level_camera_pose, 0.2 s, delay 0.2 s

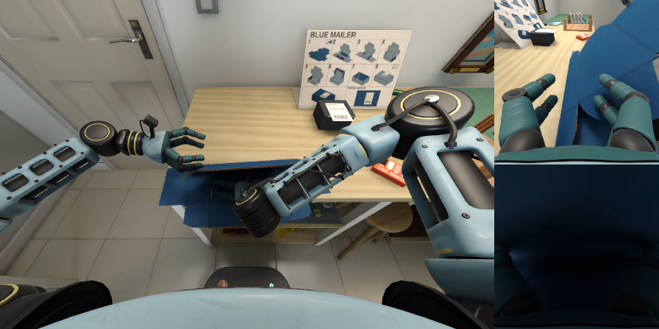R 6 454 262, -5 73 68, -100 0 -8, 112, tips 19 -94 113, 19 92 114, -19 93 114, -19 -95 113. L -134 347 309, 95 30 10, 11 0 -99, 60, tips 19 38 131, 19 -38 131, -19 -38 131, -19 36 131. Base. Head 0 53. Camera 1267, 0 80 60, 100 0 0
R501613316495573568400500492112t500500500i500500500m500500500r500500500 L466587327595530510511500401060t500500500i500500500m500500500r500500500 B500500500 E500500

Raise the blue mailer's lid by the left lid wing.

R501615314487573567402500481112t500498498m500501499 L465587322593530520521500402060r500509500
